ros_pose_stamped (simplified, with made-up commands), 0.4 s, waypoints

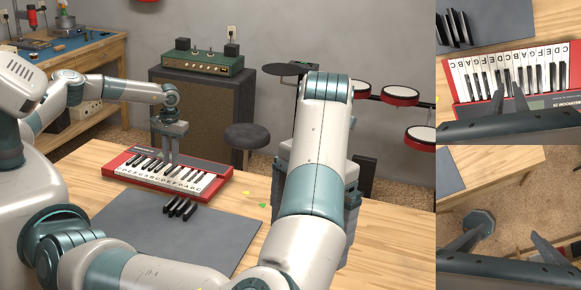R 388 -479 1272, 0 0 -100, 0 -100 0, 128. L 713 424 934, 0 0 -100, -45 89 0, 22. Base. Camera -163 -900 1776, 57 69 -44, 78 -63 2
right_pose: {position: {x: 0.3878, y: -0.4793, z: 1.2723}, orientation: {x: -1.000, y: 0.000, z: 0.002, w: 0.000}}
right_gripper: {position: 0.1280}
left_pose: {position: {x: 0.7131, y: 0.4239, z: 0.9337}, orientation: {x: -0.230, y: 0.973, z: 0.000, w: 0.001}}
left_gripper: {position: 0.0223}
base: {forward: 0.0000, left: 0.0000, turn_left: 0.000}

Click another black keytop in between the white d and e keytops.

right_pose: {position: {x: 0.3872, y: -0.4795, z: 1.2724}, orientation: {x: -1.000, y: 0.000, z: 0.001, w: 0.001}}
left_pose: {position: {x: 0.7023, y: 0.3970, z: 0.9439}, orientation: {x: -0.402, y: 0.916, z: -0.002, w: -0.002}}
left_gripper: {position: 0.0219}
